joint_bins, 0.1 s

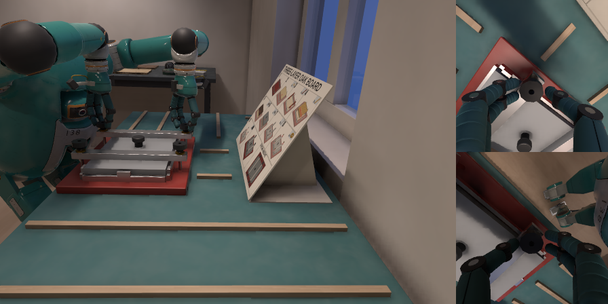R joints 121 53 -65 140 107 -91 -43, 285 -66 912, 0 0 -100, -93 37 0, 38, tips 0 -28 145, 12 27 147, -12 28 147. L joints 123 45 -75 92 -80 93 45, 511 24 911, 0 0 -100, 87 -49 0, 39, tips 0 28 146, 12 -27 146, -12 -27 147. Torso joints 366. Base. Camera 927 -777 1178, -31 88 -36, 94 34 4

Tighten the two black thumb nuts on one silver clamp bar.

124 126 133 127 128 124 87 78 128 128 128 128 128 128 128 128 128 129 129 126 128 129 127 170 79 128 128 128 128 128 128 128 128 128 128 128 128 128
